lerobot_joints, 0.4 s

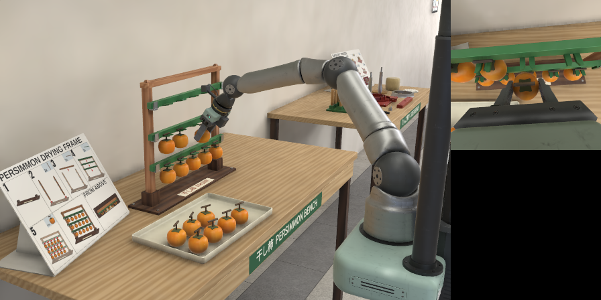R joints 48 53 55 74 -48 40 9, 755 -195 214, 57 1 -82, 1 -100 0, 52. Torso joints 502. Base. Camera -226 1328 714, 48 -83 -29, -86 -50 0
{"j1.pos": 48.2, "j2.pos": 52.6, "j3.pos": 55.3, "j4.pos": 73.8, "j5.pos": -47.6, "j6.pos": 40.3, "j7.pos": 9.0, "grip.pos": 47, "t1.pos": 502.5, "forward.pos": 0.0, "left.pos": 0.0, "turn_left.pos": 0.0}

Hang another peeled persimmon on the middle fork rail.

{"j1.pos": 47.6, "j2.pos": 53.0, "j3.pos": 55.0, "j4.pos": 71.8, "j5.pos": -47.6, "j6.pos": 41.0, "j7.pos": 8.6, "grip.pos": 45, "t1.pos": 502.5, "forward.pos": -0.1, "left.pos": 0.0, "turn_left.pos": 0.0}
